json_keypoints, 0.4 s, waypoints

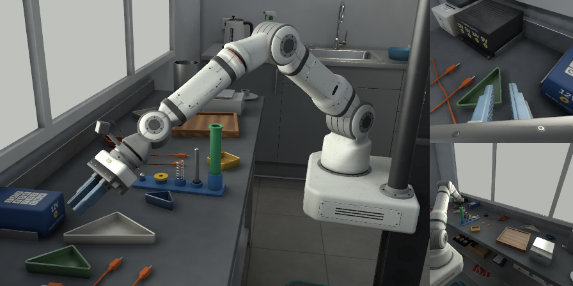R 610 634 109, 51 64 -57, 78 -62 1, 21. Base. Camera 151 1356 546, 22 -91 -34, -97 -24 2
{"arm": {"points": [548.4, 557.4, 177.3, 593.8, 647.2, 108.7, 626.2, 621.5, 109.0]}, "base": [0.0, 0.0, 0.000]}

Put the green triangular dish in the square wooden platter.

{"arm": {"points": [564.8, 585.0, 132.6, 609.8, 673.8, 62.5, 641.9, 647.9, 62.3]}, "base": [0.2, 0.0, 0.000]}
